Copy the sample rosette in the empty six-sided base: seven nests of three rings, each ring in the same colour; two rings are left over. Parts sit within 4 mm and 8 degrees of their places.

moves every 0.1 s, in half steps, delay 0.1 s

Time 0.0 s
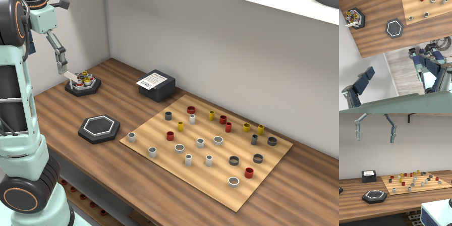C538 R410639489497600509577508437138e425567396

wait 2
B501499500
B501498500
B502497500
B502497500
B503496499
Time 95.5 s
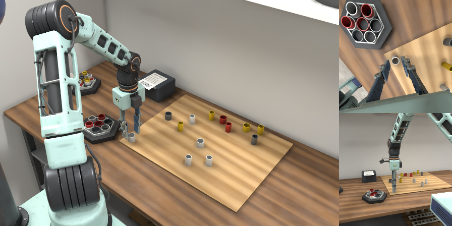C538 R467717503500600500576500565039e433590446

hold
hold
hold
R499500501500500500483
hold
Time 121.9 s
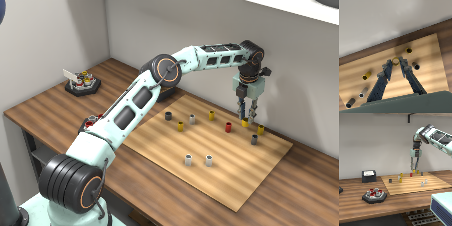C538 R569706518512599512575499434026e487624460

R397468500497488500500
R392486498497488500500
R388494500499488501500
R385500500499486501500
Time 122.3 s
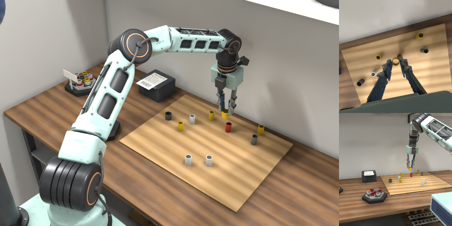C538 R547700518511599513580499440026e467609460

R387500499499486501500e419458488
R385500500499486501500
R387500499499484501500
R390500498499484501500
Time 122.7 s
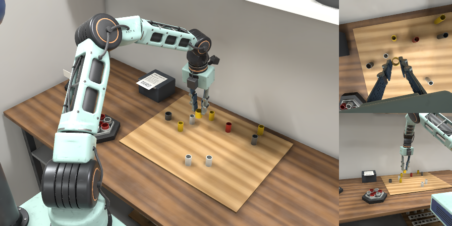C538 R522700519509599514586499449026e450599456

R391498500499484501500
R388500500497484500500
R387500499497486500500e437478472
R390500498499486501500e443482472
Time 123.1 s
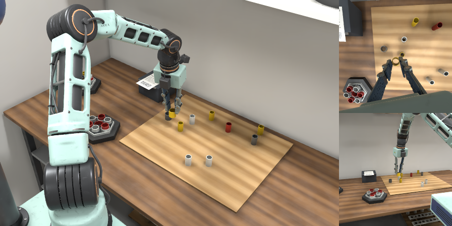C538 R498700519508599515592499460026e436593450

R388500500499484501500e447482468
R388500500500486500500e450484468
R390500498500486500500e453486468
R390500498499486501500e456490471
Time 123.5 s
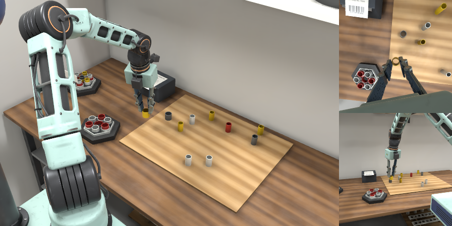C538 R474700519506599516595499470026e425589442

R390500498499488501500e457492472
R391504500500488503500e457496475
R392508498500490503500e459500476
R408514500499492501500
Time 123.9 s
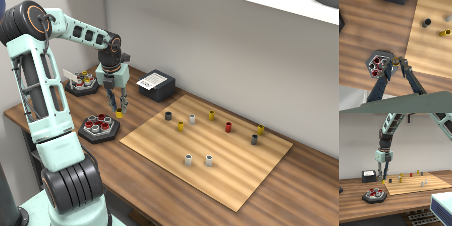C538 R450700519504599516598499479026e415588437

R424518498500492500500
R450524499
R476526499
R493516501
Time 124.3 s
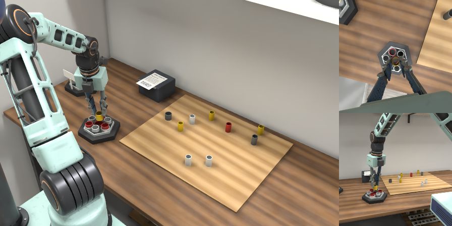C538 R435705519504599516599499483026e411590436

R499506499
hold
R500500500500498500500
hold
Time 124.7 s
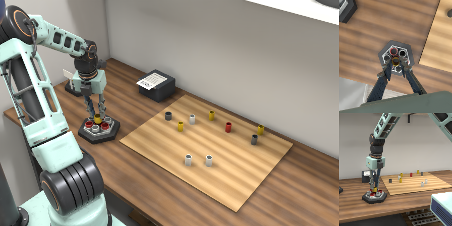C538 R435706519503599516599499483026e411590436

hold
R500504500
R501510501
R501512501
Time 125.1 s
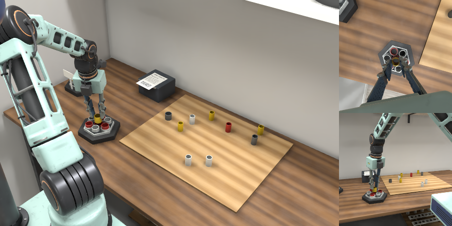C538 R435707519503599516599499484026e411591437

R500510500
R500510500
R500510500
R500512500
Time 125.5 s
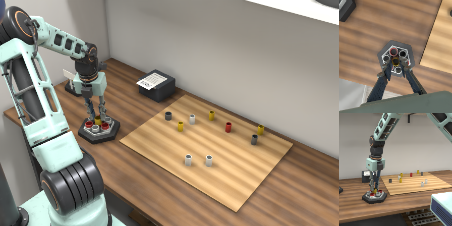C538 R435709519503599516599499484026e411592438

R500512500
hold
hold
hold
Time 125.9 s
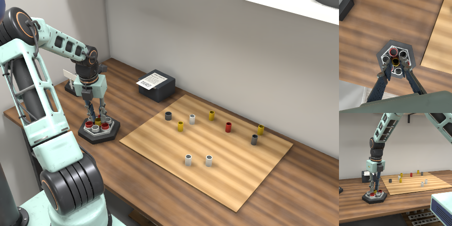C538 R435711519503599516599499484026e411592439

R500500500500500500510
hold
hold
hold
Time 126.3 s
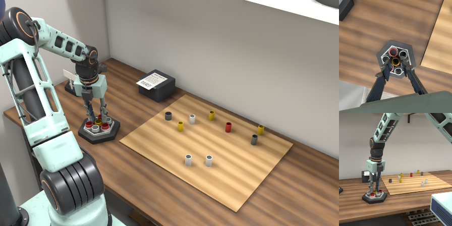C538 R435711519503599516599499484036e411592439

hold
hold
R510484501500500500497
R525470503500498500500
R555474506497496500500
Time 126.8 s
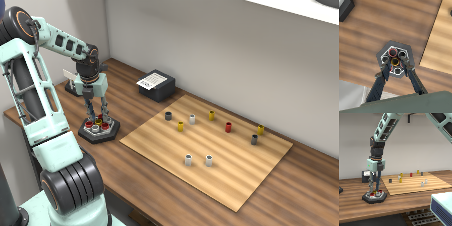C538 R438708519503599516599499484033e412591438

R585486510496494501500e538502526
R602496513494492500500
R603498514494490500500
R606498514494490500500
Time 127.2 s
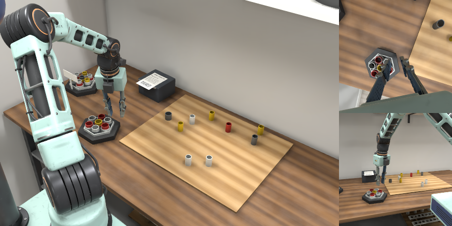C538 R458706522502599512600499490033e422592445

R605500513494490500500
R606500514494488500500
R606500514494488500500
R608500513494490500500e561532537
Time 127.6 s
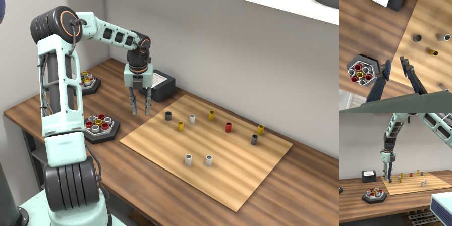C538 R481706524501600507600499499033e436597454

R605500513494490500500e561538537
R606502514496488499500e567542535
R606504514496490499500e570544529
R605506513496490499500e574548527
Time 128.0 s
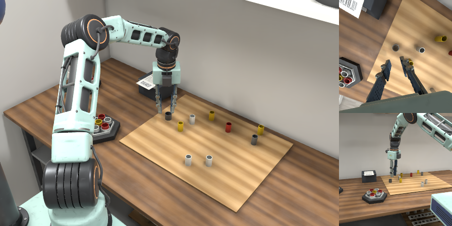C538 R504706527501600503600499507033e451607461

R599512513497492500500e572552523
R582522510499494499500
R565530508499494499500
R534532505
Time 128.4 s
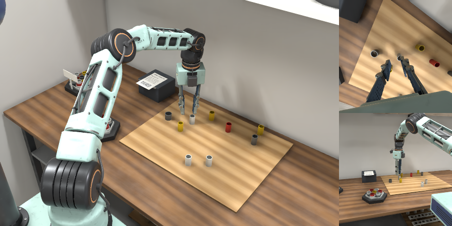C538 R522710529501600500599499513033e465618466

R511530503
R499516501
R499506499
R500500500
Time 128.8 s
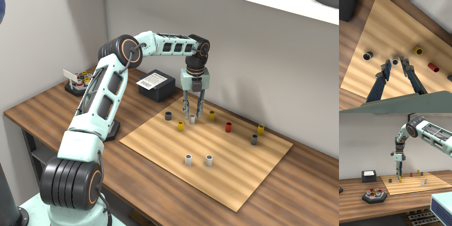C538 R524714529501600500599499513033e467620466

hold
R500500500500500500483
hold
R500500500
hold
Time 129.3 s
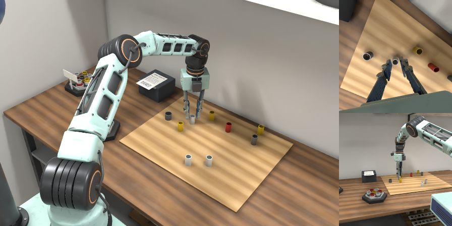C538 R524714529501600500599499513021e467620466

hold
hold
R497476500500496500500
R492450500500490500500
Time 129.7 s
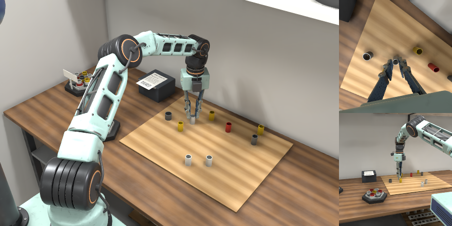C538 R524713529501600500599499514020e466619466

R466432500500480500500
R439434499500472500500
R418448498499466499500
R408466497497462500500
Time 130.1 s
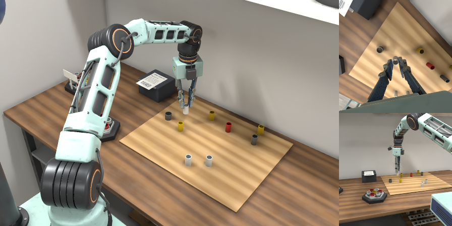C538 R512699529502600501594498533020e459608462

R408484497499462501500e445466482
R414494497499462501500
R414498497500462500500
R417498497500464500500
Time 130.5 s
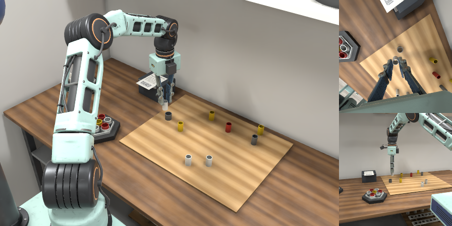C538 R493697529501600501581499559020e447601457

R417500497499462501500
R418500498499462501500
R418500498500462500500
R414498497500462500500
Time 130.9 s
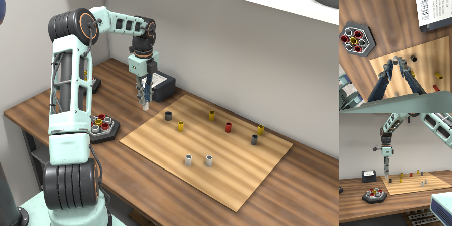C538 R475697528501600501561499579020e440596453

R411500497499462501500e464488485
R411502497499464501500
R402504497499462501500
R402504497500464500500
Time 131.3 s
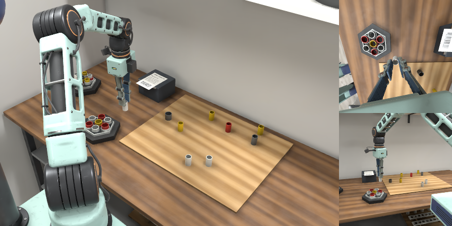C538 R455698528501600500536500593020e433594450

R408506497500470500500
R422512497500476500500
R448518496499484501500
R472520498500492503500
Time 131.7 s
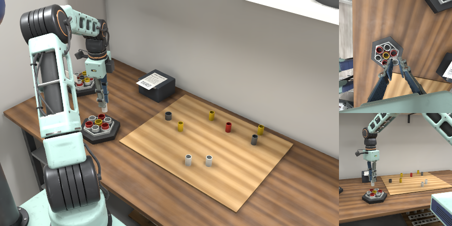C538 R438700527501600500518500598020e427594448

R490514502501496501500
hold
R500500500
hold
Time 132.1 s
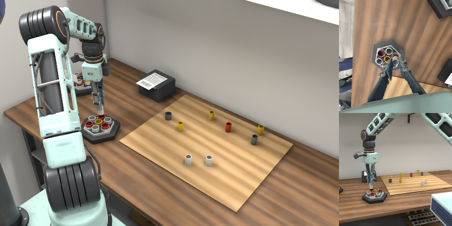C538 R437702527501600501516499599020e427594448

hold
hold
R500506500
R500510500
R500512500
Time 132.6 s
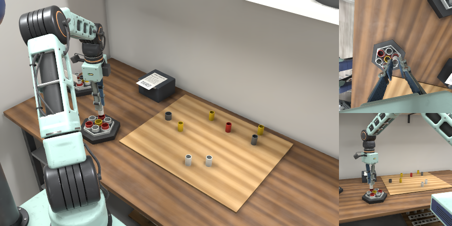C538 R437703527501600501516499599020e427594449

R500510500
R500510500
R500512500
R500518500e490510507
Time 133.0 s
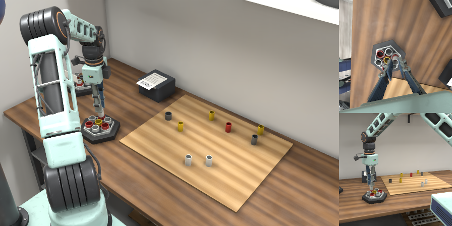C538 R437705527501600501516499599020e427595450

R500524500
R500526500
R500522500
R500514500
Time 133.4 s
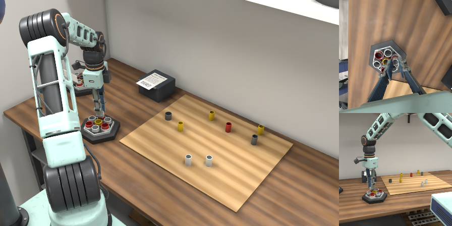C538 R437710527501600501516499599020e426597451

hold
hold
hold
R500500500500500500513
hold
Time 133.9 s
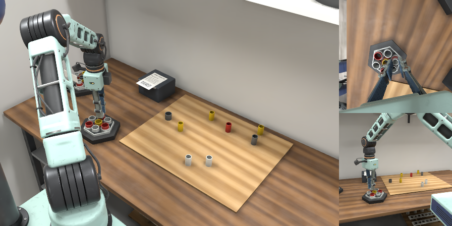C538 R437711527501600501516499599021e426598452

hold
hold
hold
hold
R508484500500502500500
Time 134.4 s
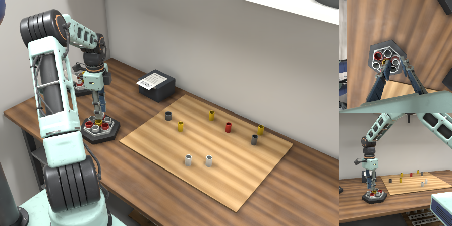C538 R437711527501600501516499599033e426598452

R523472497500508500500
R551476494500518500500
R576488491500528500500
R588494490500534500500
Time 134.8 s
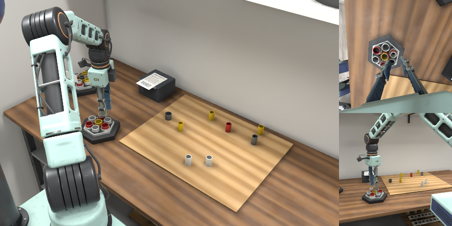C538 R447707526501600501528499596033e430595450

R585498491500534500500
R578500492500534500500e520504508
R572500492500534500500
R571500491499536499500
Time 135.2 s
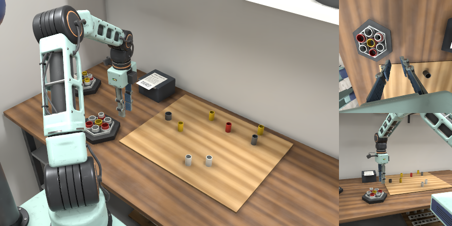C538 R464706524500600501552499585033e435595451

R572500492499536499500
R569500492500534500500
R568500491500536500500
R569500492500536500500
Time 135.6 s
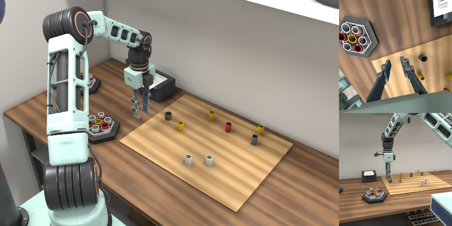C538 R479706522501600500573499568033e441596453

R569500492500534500500
R572502492500534500500e523516514
R578502492500536497500
R581506492501536499500
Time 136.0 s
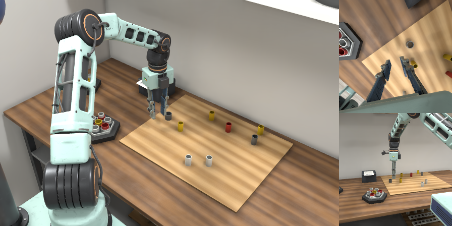C538 R495706520501600500589499546033e446600456

R582510491500532500500
R576520491500528500500
R556530494500522500500
R531532497501512499500
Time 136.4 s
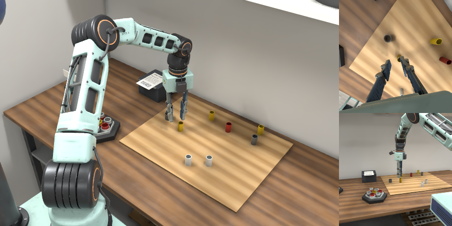C538 R511710518500600500596500527033e455605460

R510528498
R500516500
R500506500
hold
